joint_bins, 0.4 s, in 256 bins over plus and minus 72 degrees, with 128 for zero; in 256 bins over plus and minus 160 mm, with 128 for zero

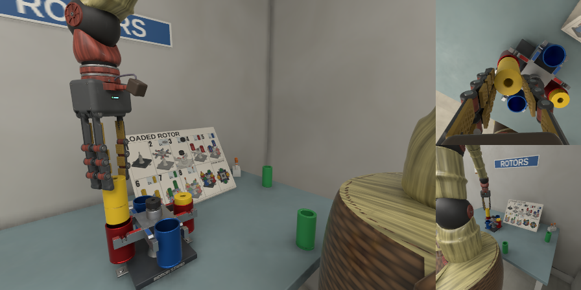R joints -51 14 30 90 0 46 1, 387 446 224, -1 0 -100, 77 -64 0, 41. Torso joints 280. Base. Camera -45 396 349, 91 -38 -18, -39 -92 -2

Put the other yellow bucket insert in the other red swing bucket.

128 131 130 128 128 123 128 74 128 128 128 128
